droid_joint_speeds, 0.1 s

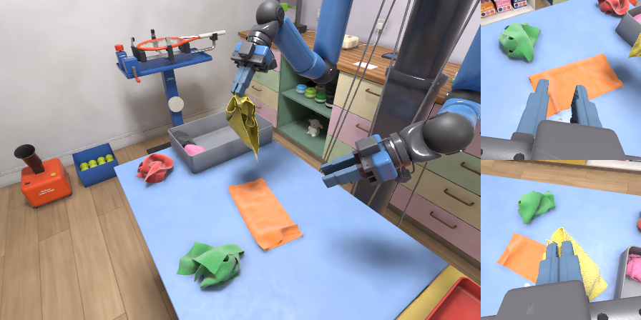R joints 0 -4 139 17 -90 -15, 496 -151 326, 68 29 -68, 38 -92 -1, 4. L joints 13 -17 124 47 -73 -56, 454 142 218, 62 -57 -54, -68 -73 0, 28. Torso joints 777. Base. Camera 850 402 607, -42 -66 -62, -83 56 -3

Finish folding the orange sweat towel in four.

[-0.45, 0.06, -0.09, -0.17, 0.15, 0.19, 1.00, 0.05, 0.01, -0.07, 0.27, -0.02, -0.25, 0.70, 0.000, 0.000, 0.000, 0.00]
